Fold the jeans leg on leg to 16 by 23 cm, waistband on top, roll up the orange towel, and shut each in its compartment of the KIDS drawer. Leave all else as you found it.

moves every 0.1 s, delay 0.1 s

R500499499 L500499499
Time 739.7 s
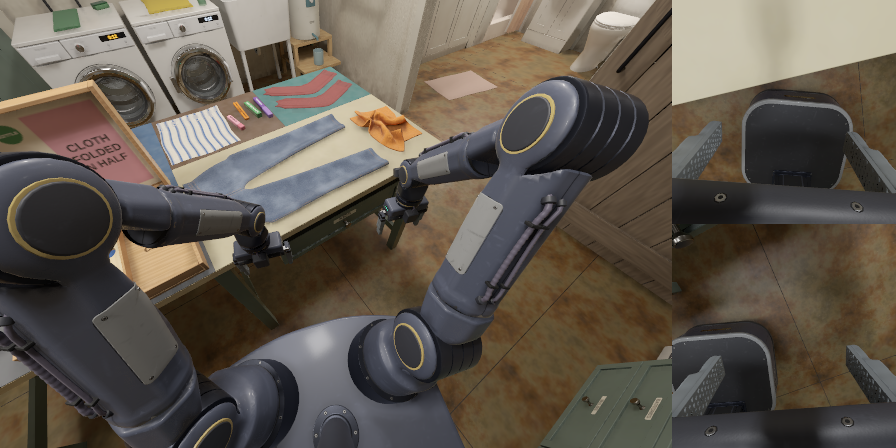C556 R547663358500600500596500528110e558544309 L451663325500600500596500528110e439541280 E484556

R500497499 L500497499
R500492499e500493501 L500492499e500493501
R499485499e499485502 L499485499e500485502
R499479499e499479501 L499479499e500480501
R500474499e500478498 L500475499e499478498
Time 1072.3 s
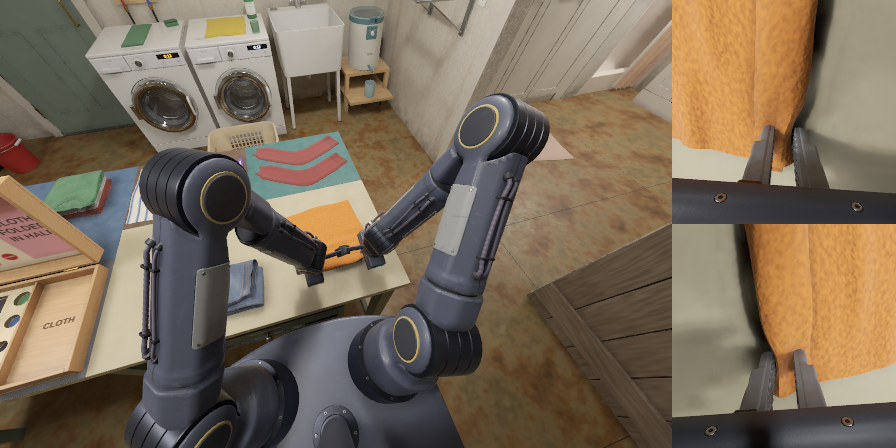C556 R522687346492596527473472592016e558559330 L479687333492596527526528408016e458558302 E484556

hold
L499502498500500500497
hold
R500501498 L500502497499500500497
hold
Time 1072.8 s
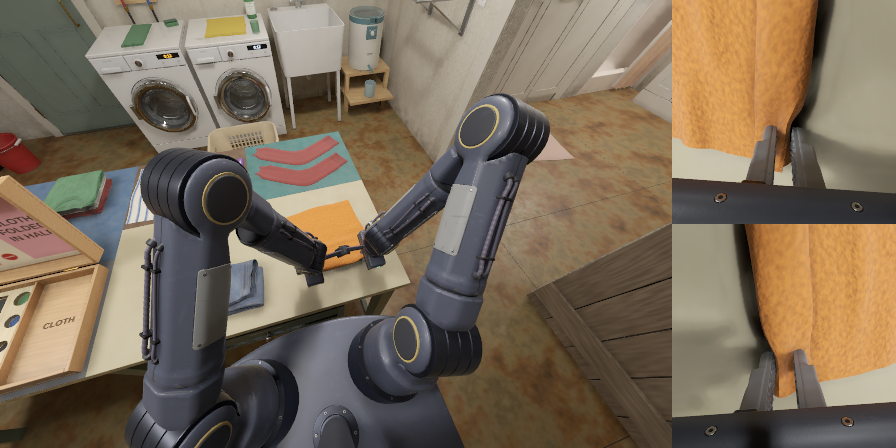C556 R522687346492596527473472592016e558559330 L479687333492596527527529408013e459558302 E484556

R500502498
L499502497
R500501497
L500502496
R500502497
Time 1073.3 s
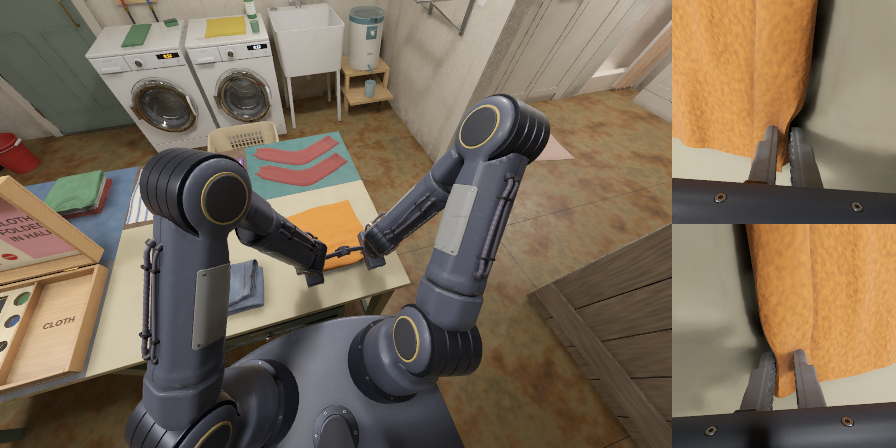C556 R522687345492596527473472592016e558559330 L479687333492596527527528408010e458558302 E484556

hold
hold
L500502497
R500502497 L500502496
hold
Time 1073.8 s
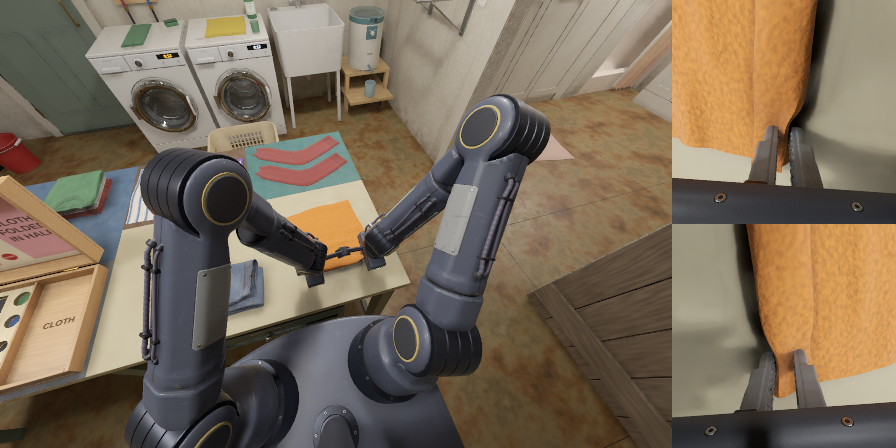C556 R522687345492596527473472592016e559559330 L479687332492596527527528408010e459558301 E484556

R501502497
hold
L500502497
hold
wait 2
R500501498499500500492 L499502498500500500495
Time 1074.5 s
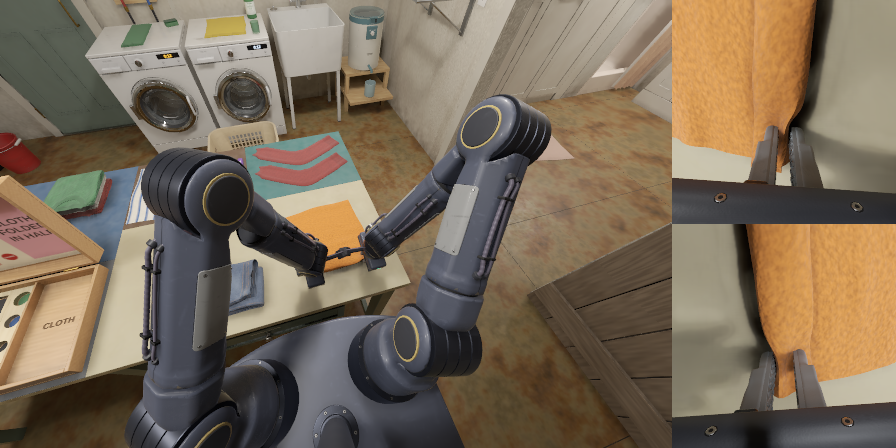C556 R523687345492596527473472592016e559560330 L480687332492596527527528408010e459558301 E484556

R500501498499500500492 L499502498500500500495
R500502498499500499492 L499501497499500500495
R500502498
R500501498500500500495 L499502498
R500502499500500500495
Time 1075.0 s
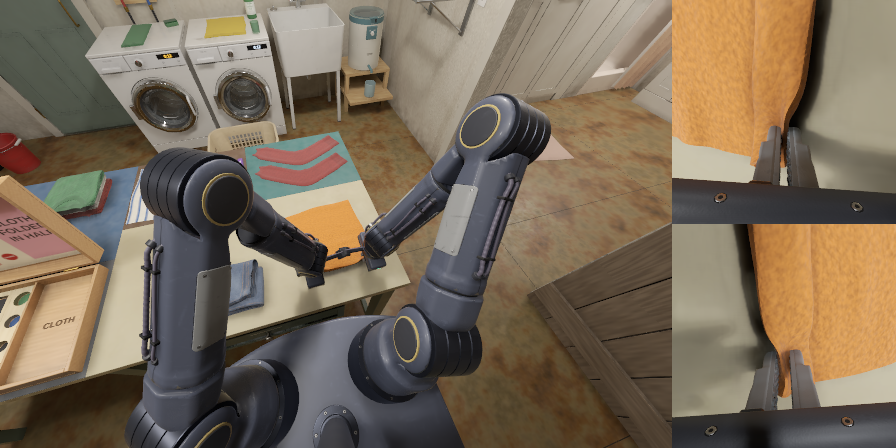C556 R523687344493596527473472592009e558559330 L480687331492596527526528408005e459558301 E484556

R500502499
L499501499500500500490
hold
L500502498
hold
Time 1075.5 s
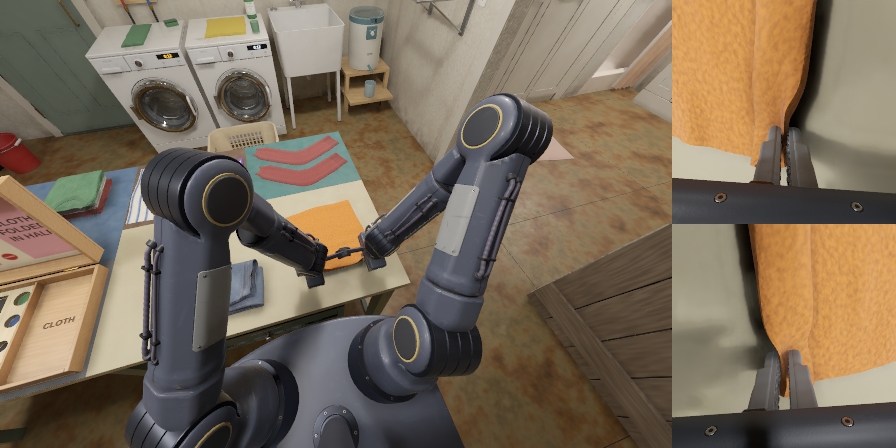C556 R523687344493596527473472592008e559559330 L480687332492596527527528408005e459558301 E484556

hold
hold
R501501498496500499500 L499499499496500498500
R501499498493501498500 L499497499493500497500
R500497499491501497500e476487491 L498496499492500497500
R500496500491500497500 L499495499491500497500
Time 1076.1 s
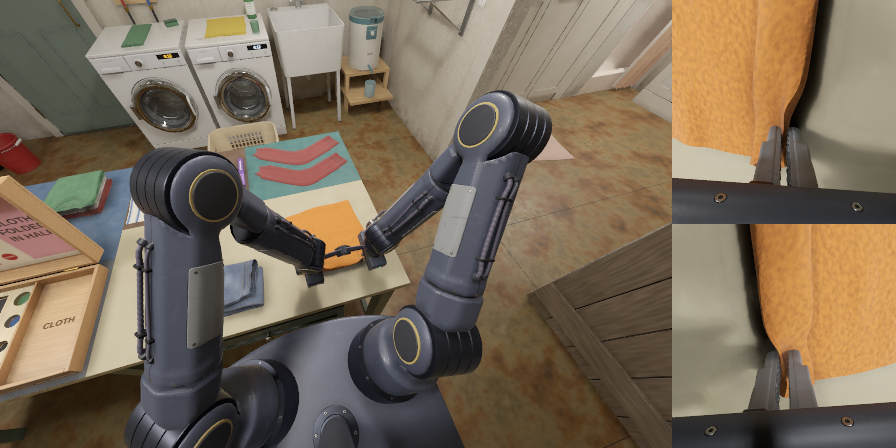C556 R523686344494597523473476593007e555556328 L479686331493597523527523407005e454558303 E484556

R500495501491500498500 L500493499490500497500
R499494502489500497500 L499493500488500497500
R499494501486500496490e518509507 L499494501486501496500
R499495501484500496500e515512510 L499495502485500495500
R498495501485500496500 L498495503485500495500
